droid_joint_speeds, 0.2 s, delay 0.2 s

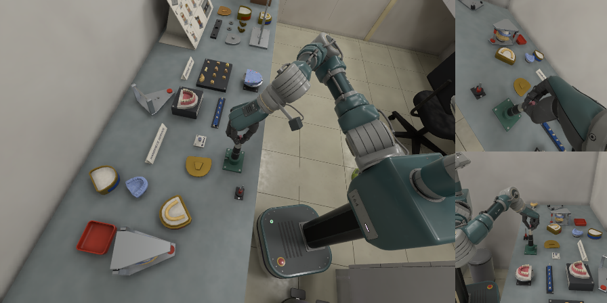R joints 139 82 -115 132 85 -76 46, 424 -248 148, 1 1 -100, 99 10 1, 0, tips 25 41 121, 23 54 126, 6 50 123, -10 43 56, -22 42 51. Torso joints 578. Base. Camera 566 93 693, -16 -47 -87, -98 14 10

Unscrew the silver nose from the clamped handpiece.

[-0.04, -0.01, -0.02, -0.03, -0.04, 0.04, -0.01, 0.99, 0.004, -0.012, 0.002, 0.002, 0.007, 0.002, -0.001, 0.012, 0.004, 0.000, 0.000, 0.000, 0.000, 0.000, 0.000, 0.000, 0.000, 0.000, 0.00]
